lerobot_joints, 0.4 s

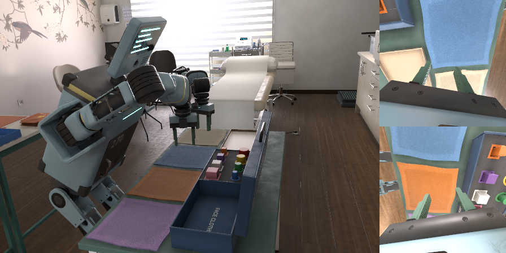R joints 150 4 -107 107 -63 69 -14, 374 42 159, 0 -1 -100, 96 29 0, 61. L joints 137 69 -102 131 -82 90 -49, 385 299 137, -1 0 -100, -94 34 1, 56. Torso joints 373. Base. Camera 796 -1159 654, -30 90 -32, 95 29 -7
{"right_j1.pos": 149.8, "right_j2.pos": 4.4, "right_j3.pos": -107.4, "right_j4.pos": 107.1, "right_j5.pos": -63.4, "right_j6.pos": 69.4, "right_j7.pos": -14.0, "right_grip.pos": 55, "left_j1.pos": 137.3, "left_j2.pos": 69.2, "left_j3.pos": -101.7, "left_j4.pos": 130.6, "left_j5.pos": -81.5, "left_j6.pos": 89.8, "left_j7.pos": -49.3, "left_grip.pos": 51, "t1.pos": 373.1, "forward.pos": 0.0, "left.pos": 0.0, "turn_left.pos": 0.0}

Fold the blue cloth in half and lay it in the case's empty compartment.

{"right_j1.pos": 148.6, "right_j2.pos": -3.6, "right_j3.pos": -110.6, "right_j4.pos": 103.6, "right_j5.pos": -64.0, "right_j6.pos": 64.2, "right_j7.pos": 0.8, "right_grip.pos": 53, "left_j1.pos": 136.3, "left_j2.pos": 74.1, "left_j3.pos": -102.3, "left_j4.pos": 135.0, "left_j5.pos": -83.5, "left_j6.pos": 90.0, "left_j7.pos": -35.7, "left_grip.pos": 51, "t1.pos": 373.5, "forward.pos": -0.1, "left.pos": 0.2, "turn_left.pos": 0.0}
